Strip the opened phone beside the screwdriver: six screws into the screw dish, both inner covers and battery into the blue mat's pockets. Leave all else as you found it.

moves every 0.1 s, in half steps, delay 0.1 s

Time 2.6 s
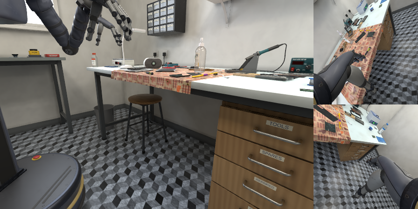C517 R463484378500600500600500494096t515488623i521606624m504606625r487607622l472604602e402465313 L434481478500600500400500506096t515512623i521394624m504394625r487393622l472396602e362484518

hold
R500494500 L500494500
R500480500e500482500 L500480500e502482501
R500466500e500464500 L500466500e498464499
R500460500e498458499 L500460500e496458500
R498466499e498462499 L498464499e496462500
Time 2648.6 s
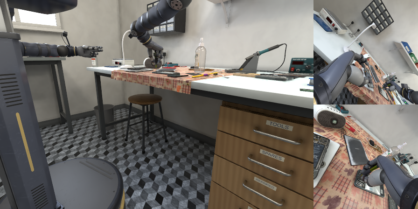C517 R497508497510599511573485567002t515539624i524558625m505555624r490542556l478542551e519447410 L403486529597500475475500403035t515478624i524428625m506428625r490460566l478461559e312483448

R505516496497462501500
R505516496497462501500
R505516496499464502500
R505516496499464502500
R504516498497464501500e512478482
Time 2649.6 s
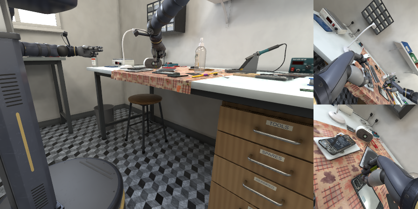C517 R498508496501599515515485598002t514539624i524558625m505555624r490542556l478542551e527435398 L403486529597500475475500403035t515478624i524428625m506428625r490460566l478461559e312483448

R504516498498478499500t501516494i498490496m501498499r500501499e504484505
R504516498497480501500
R504516498497484501500
R504516498497490501500
R503516499497494501500
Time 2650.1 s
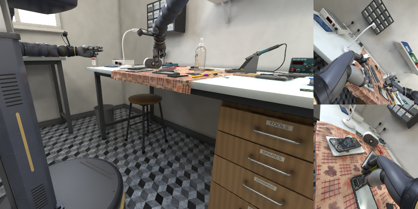C517 R498508496499599515497485599002t514539623i524558625m506556624r490543556l478542550e528429399 L403486529597500475475500403035t515478624i524428625m506428625r490460566l478461559e312483448

R501516498
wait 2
Rt502511496i498492497m500497499
Rt500504499i499497499m500499500
Rt500499500i500501500m500501500
Rt500498500i500502500m500502500
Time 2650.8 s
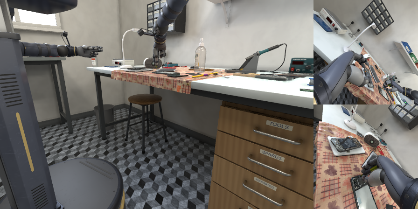C517 R498508496498599515495485599004t514539624i524558625m506556624r490543556l478542550e528428399 L403486529597500475475500403035t515478624i524428625m506428625r490460566l478461559e312483448

Rt500497500i500503500m500504500
Rt500496500i500504500m500505500
Rt501492500i500507500m500509501r500499504l500498504
Ri500505500l500499503
Ri499502500m500504501r500498507l501498506
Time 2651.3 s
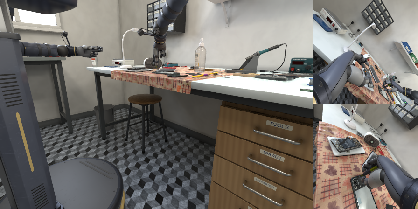C517 R498508496498599515495485599018t514532624i524565625m506564625r490542558l478541552e528428399 L403486529597500475475500403035t515478624i524428625m506428625r490460566l478461559e312483448

Rr500499503l501499503
Rr500500502l500500502
R503514499t501499501r500500502l500500502
R501512498497504501500
R500512500498520499500r500500502
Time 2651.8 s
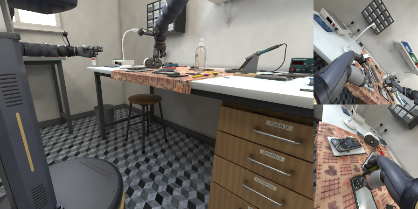C517 R498508496498599515495485599023t515528624i523566625m506566625r490541563l478540557e528428399 L403486529597500475475500403035t515478624i524428625m506428625r490460566l478461559e312483448

R498510499498540499500r500500502l500500502
R497510498497560501500
R497510501498576499500l501500501e477556525
R497510501500584500500r500500501e470552547
R496510502500586500500e461554561
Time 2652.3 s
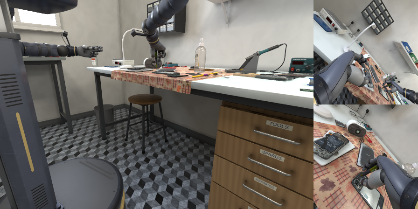C517 R498508496505599513544486589023t515528625i523566625m506566625r490541565l479539559e525439400 L403486529597500475475500403035t515478624i524428625m506428625r490460566l478461559e312483448

R496510502498586499500e455552571
R496510502498586499500e447548575
R498510503498586499500e440544575
R498510503497582501500e437538571
R496510502497568501500e445528560
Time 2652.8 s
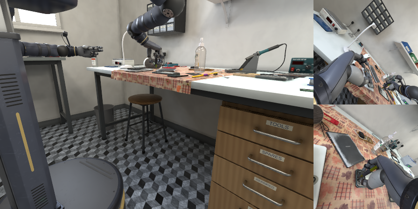C517 R497508497513599506594486529023t515528625i523566625m506566625r490541566l479540559e513451418 L403486529597500475475500403035t515478624i524428625m506428625r490460566l478461559e312483448

R496510502498552499500
R500510500498530499500
hold
hold
hold
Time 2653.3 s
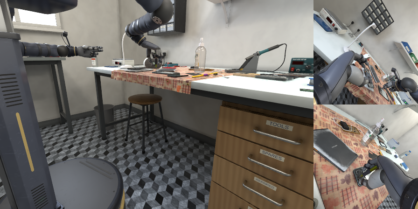C517 R497508497515599501599485498023t515528625i523566625m506566625r490541566l479540559e504455428 L403486529597500475475500403035t515478624i524428625m506428625r490460566l478461559e312483448

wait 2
R500510500
Rt500505500i500497500m500496500
R500510500t500506500i500496500m500495500
Rt500506500i500496500m500495500
Rt500506500i500496500m500495500
Rt500505500i500496500m500495500
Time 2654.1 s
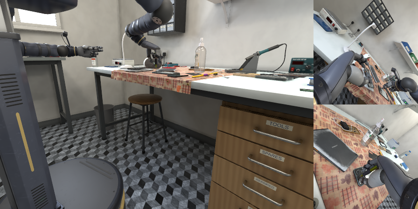C517 R497508498515599501599485498014t515533625i523562625m506561625r490541566l479540559e503455428 L403486529597500475475500403035t515478624i524428625m506428625r490460566l478461559e312483448

Ri500496500m500495500
Rt500501499m500499500
Rt500508497i499497499m500498498r500500499
Rt501514495i499494498m500495497r500500497l500500497
R502512497t502518493i499493497m500493496
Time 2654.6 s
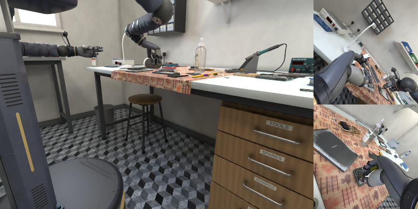C517 R497508498515599501599485498006t515537624i524559626m506557625r490541566l479540559e503455428 L403486529597500475475500403035t515478624i524428625m506428625r490460566l478461559e312483448

R503516495t502518493i499492497r500500497
R505516496499496502500i498491497m499493497r500500497l501500498
R505516496499490502500l501501498
R505516496497486501500r500500497l501501498
R503516495497484501500m500496498l500500498
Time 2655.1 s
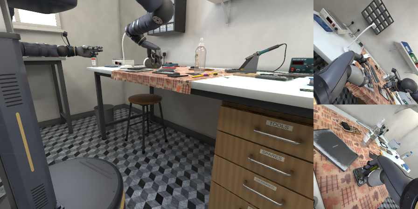C517 R497508497514599502599486502003t515539624i524559625m506554624r490541561l479540555e505455426 L403486529597500475475500403035t515478624i524428625m506428625r490460566l478461559e312483448

R503516495497480501500t502518493m500497499r500501497l500500498
R505516496497474501500
R505516496497470501500i498490496m500498499r500501498l500501498
R504516493499468502500
R506516494500466500500t501517493r499501498e527486470
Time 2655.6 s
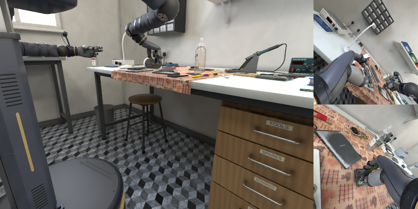C517 R497508497514599505596486523002t516539624i524559625m505553624r490541558l479541552e509454422 L403486529597500475475500403035t515478624i524428625m506428625r490460566l478461559e312483448

R505516496498464499500e526482471
R505516496497464501500
R506516494497464501500
R506516494497464501500
R505516496497464501500
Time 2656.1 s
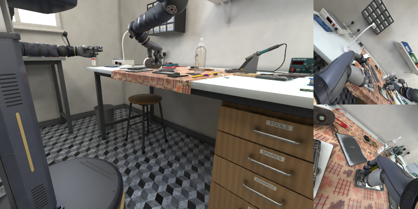C517 R497508497512599509583485553002t515539624i524559625m505553624r490542556l478541551e516449413 L403486529597500475475500403035t515478624i524428625m506428625r490460566l478461559e312483448

R505516496497464501500
R505516496498462499500e519480470
R505516496498462499500
R506516494497464501500
R505516496497464501500
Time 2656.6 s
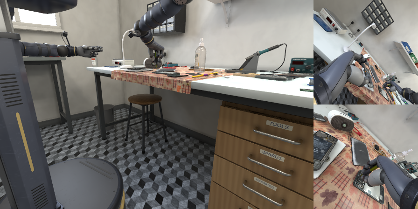C517 R497508496509599513560485579002t515539624i524559625m505554624r490542556l478541551e522444405 L403486529597500475475500403035t515478624i524428625m506428625r490460566l478461559e312483448

R507516497497464501500
R507516497499464502500i498489496m501498500r500501499l500501499
R507516497499464502500
R507516497497464501500
R504516498498466499500e509476497
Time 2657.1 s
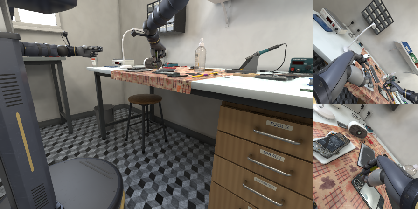C517 R498508496503599515530485594002t515540624i524559625m506554624r490543556l478542551e525438398 L403486529597500475475500403035t515478624i524428625m506428625r490460566l478461559e312483448

R504516498498470499500
R504516498497474501500t502516494m500498499
R504516498497478501500
R504516498497480501500
R504516498497484501500
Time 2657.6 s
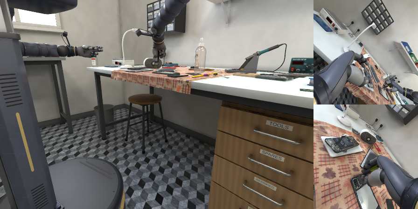C517 R498508496500599515504485599002t515540624i524559625m506554624r490543555l478542550e528431398 L403486529597500475475500403035t515478624i524428625m506428625r490460566l478461559e312483448

R504516498497490501500
R501516498497494501500
R501516498
hold
Rt503515495m500499500
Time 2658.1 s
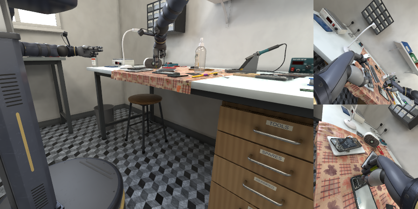C517 R498508496498599515495485599002t515540624i524559625m506554624r490543555l478542550e528428399 L403486529597500475475500403035t515478624i524428625m506428625r490460566l478461559e312483448

R501516498498500499500
hold
hold
Rt502510497i498493498m500499500
Rt501503499i499498499m500499500
Rt500499500i500501500m500501500
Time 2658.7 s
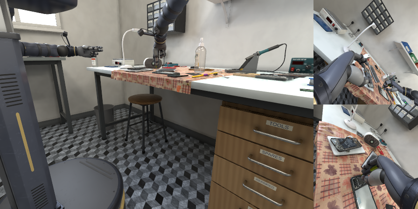C517 R498508496499599515495485599003t515539624i524559625m506554625r490543555l478542550e528428399 L403486529597500475475500403035t515478624i524428625m506428625r490460566l478461559e312483448

Rt500498500i500502500m500503500
Rt500497500i500503500m500504500
Rt500496500i500504500m500505501
Rt500491500i500507500m500510501r500498504l500498503
Ri500504500m500509501r500499503l500499503
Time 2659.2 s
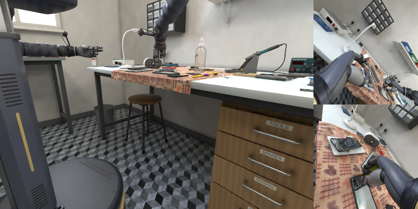C517 R498508496499599515495485599012t515535624i524564625m506559625r490543555l478542551e528429399 L403486529597500475475500403035t515478624i524428625m506428625r490460566l478461559e312483448

R502516497i500501500m500506500r500498507l501498506
Rr500499504l501499503
Rl501498504
R502514497r500500502l501499503
R501512498497504501500r500500502
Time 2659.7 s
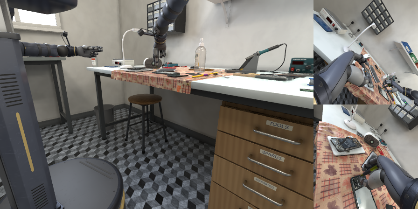C517 R498508496499599515495485599023t515528624i524566625m506566625r490540562l479539557e528429399 L403486529597500475475500403035t515478624i524428625m506428625r490460566l478461559e312483448

R500512500497520501500r500500502
R498510499497540501500r500500502l500500501
R497510498498562499500r500500502
R496510500500578500500e477556525
R497510501500584500500
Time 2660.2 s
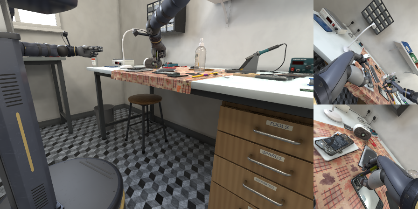C517 R498508496503599514530486594023t515528624i524566625m506566625r490540566l479539559e526437398 L403486529597500475475500403035t515478624i524428625m506428625r490460566l478461559e312483448

R496510502498584499500
R496510502498586499500
R496510502498586499500e449546576
R496510502498584499500e443538577
R498510503498582499500e439536573
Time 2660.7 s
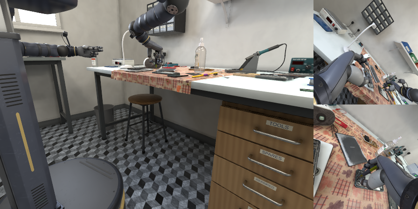C517 R497508497512599508589486544023t515528624i524566625m506566625r490540566l479539559e516450414 L403486529597500475475500403035t515478624i524428625m506428625r490460566l478461559e312483448

R498510503497570501500e443530559
R498510503497552501500e456520543
R499510502497528501500
hold
R501510498500502500500
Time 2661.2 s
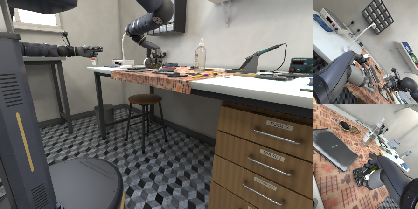C517 R497508497514599501599486499023t515528624i524566625m506566625r490540566l479539559e504455427 L403486529597500475475500403035t515478624i524428625m506428625r490460566l478461559e312483448

hold
hold
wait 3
R498510499
R497510501t500504500i500495500m500496500
Rt500505500m500495500
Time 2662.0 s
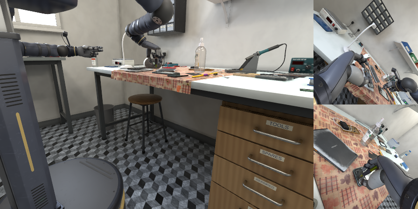C517 R497508497515599501599485498023t515528624i524566626m506566625r490540566l479539559e504456427 L403486529597500475475500403035t515478624i524428625m506428625r490460566l478461559e312483448

Rt500505500i500494500
Rt500504500i500494500m500495500
Rt500504500i500494500m500495500
Rt500504500i500499500m500495500
Rt500501500i499497499m500500499
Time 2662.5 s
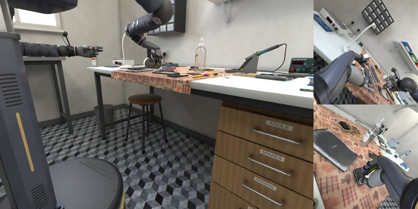C517 R497508497515599501599485498008t515535624i524558626m506558625r490540566l479539559e504456428 L403486529597500475475500403035t515478624i524428625m506428625r490460566l478461559e312483448

Rt500505498i499495498m500499499r500500499l500501499
Rt501512495i498491497m500496497r500500497l501500498
Rt501516493i498489496m500493497l501500497
Rt502515494r500500497l501501497
R501512498r500500497l501500497
R502516497i497490496r500500497l500500498
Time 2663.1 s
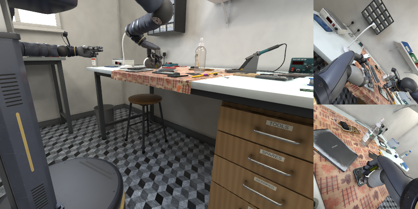C517 R497508498515599501599485498003t515538623i525557625m506556624r490540563l479539556e504456428 L403486529597500475475500403035t515478624i524428625m506428625r490460566l478461559e312483448

R503516495499496502500r500500497l500500498
R502516497497490501500r500501497l500500498
R502516497497486501500
R503516495497482501500i498489496r500501498l500501498
R503516495497478501500
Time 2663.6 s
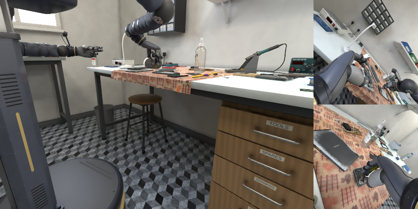C517 R497508497515599502599485504003t515538623i524557625m506555624r490541558l479539553e505455426 L403486529597500475475500403035t515478624i524428625m506428625r490460566l478461559e312483448

R503516495499476502500
R503516495499472502500r499501499l500501499
R503516495497468501500
R503516495497466501500
R503516495497464501500r500501499e527484470
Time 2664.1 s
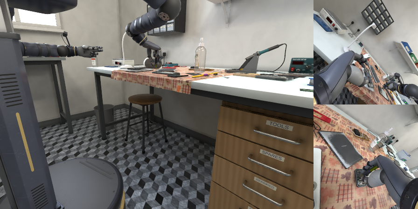C517 R497508497514599506595485528003t516538623i524557625m506555624r490542557l478541551e510453420 L403486529597500475475500403035t515478624i524428625m506428625r490460566l478461559e312483448

R503516495497462501500e527480470
R503516495497462501500
R503516495497464501500
R503516495497464501500
R503516495497464501500
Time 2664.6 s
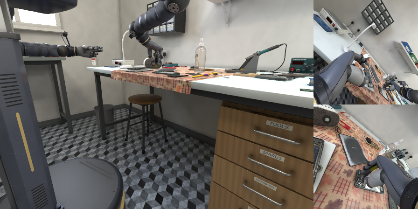C517 R497508497512599510579484559003t516538623i524557626m506555624r490543556l478541551e517448412 L403486529597500475475500403035t515478624i524428625m506428625r490460566l478461559e312483448

R504516493497462501500
R504516493497462501500
R503516495497464501500e517478473
R505516496497464501500
R505516496497464501500
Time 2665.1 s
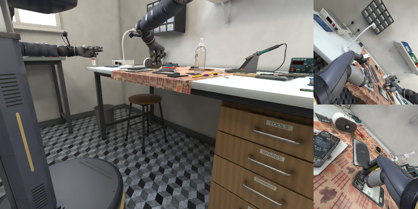C517 R497508496508599514555484582003t516538623i524557626m506555624r490543556l478541551e523443403 L403486529597500475475500403035t515478624i524428625m506428625r490460566l478461559e312483448

R505516496497464501500
R505516496497464501500
R505516496497464501500
R505516496497466501500
R505516496497470501500
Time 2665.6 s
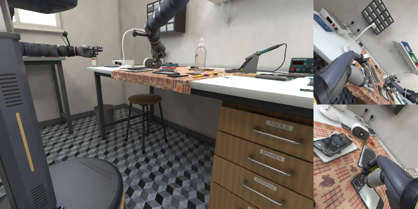C517 R498508496503599515524484596003t516538623i524557626m506555624r490543556l478541551e526437398 L403486529597500475475500403035t515478624i524428625m506428625r490460566l478461559e312483448

R505516496497474501500
R505516496497478501500
R504516498497480501500
R504516498497484501500t502514495i497488495l500501500
R502516497497490501500
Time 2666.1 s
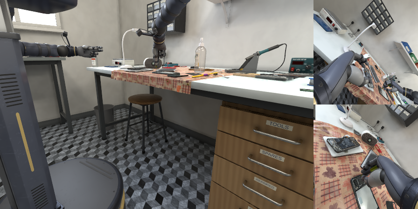C517 R498508496499599516500484599003t516538623i524557626m506555624r490543556l478541551e528431398 L403486529597500475475500403035t515478624i524428625m506428625r490460566l478461559e312483448

R502516497497494501500
hold
hold
Rt501511497i498491497m500497499
Rt500504499i499497499m500499500
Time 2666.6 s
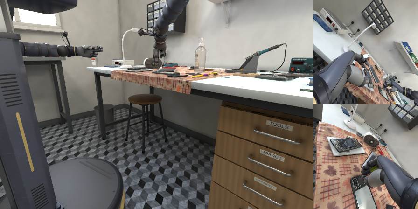C517 R498508497498599515495484599003t515538623i524557625m506555624r490543556l478542551e528429398 L403486529597500475475500403035t515478624i524428625m506428625r490460566l478461559e312483448

Rt500499500i500501500m500501500
Rt500498500i500502500m500502500
R502516497t500497500i500503500m500503500
Rt500496500i500504500m500504500
Rt500494500i500508499m500508500r500500503l501498503
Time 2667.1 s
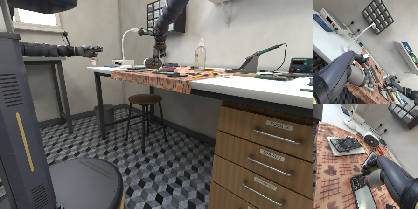C517 R498508496498599515495485599009t515535624i525560626m506558624r490543556l478542551e528429398 L403486529597500475475500403035t515478624i524428625m506428625r490460566l478461559e312483448

Rt500494501i499506500m500507501r500499504l501497504
Ri499503500r500498507l500499503
Rl501498503
Rt500499500r500500503l501498503
R502514497r500500502
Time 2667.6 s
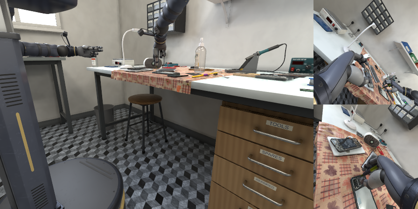C517 R498508496498599515495485599022t515528625i524566625m506566625r490541563l479539556e528429398 L403486529597500475475500403035t515478624i524428625m506428625r490460566l478461559e312483448

R501512498498504499500r500500502l500500502
R501512498498520499500e496520500
R498510499497540501500r500500502
R497510498497560501500l500501501
R496510500498578499500
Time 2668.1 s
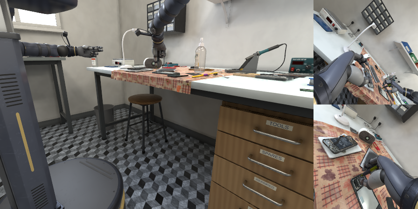C517 R498508496501599515516485598022t515528624i524566625m506566625r490541566l479538558e527433398 L403486529597500475475500403035t515478624i524428625m506428625r490460566l478461559e312483448

R497510501500584500500e468558546
R496510502500586500500l501500501e463550562
R496510502498586499500e453550572
R496510502498586499500e447548575
R498510503498586499500e441544576
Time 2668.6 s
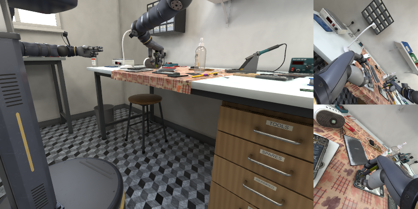C517 R497508497511599510581485557022t515528624i524566625m506566625r490541566l479539560e519447410 L403486529597500475475500403035t515478624i524428625m506428625r490460566l478461559e312483448

R498510503497582501500e437538571
R498510503497568501500e443530559
R496510502498552499500e456520543
R497510501498528499500
R500510500497510501500
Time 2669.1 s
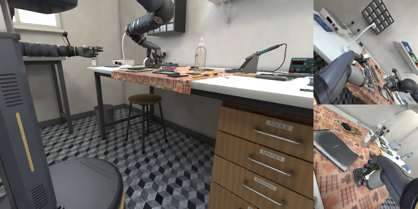C517 R497508497515599502599485500023t515528624i524566625m506566625r490541566l479539560e505455426 L403486529597500475475500403035t515478624i524428625m506428625r490460566l478461559e312483448

hold
hold
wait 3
Rt500505500i500495500m500496500
hold
Rt500505500i500494500m500496500
